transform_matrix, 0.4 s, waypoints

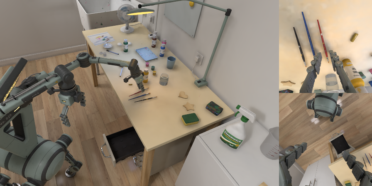R 476 72 602, 0 0 -100, 0 100 0, 116. L 626 603 365, 19 24 -95, -79 62 0, 28. Camera 913 -381 1319, -21 68 -70, 94 33 5
right matrix: -1.000 0.000 0.001 0.476 0.000 1.000 0.000 0.072 -0.001 0.000 -1.000 0.602; gripper: 0.116
left matrix: -0.586 -0.788 0.190 0.626 -0.749 0.616 0.242 0.603 -0.308 0.000 -0.951 0.365; gripper: 0.028

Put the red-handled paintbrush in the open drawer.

right matrix: -1.000 0.000 0.000 0.476 0.000 1.000 0.000 0.072 0.000 0.000 -1.000 0.602
left matrix: -0.585 -0.788 0.192 0.626 -0.749 0.616 0.243 0.604 -0.310 -0.002 -0.951 0.352
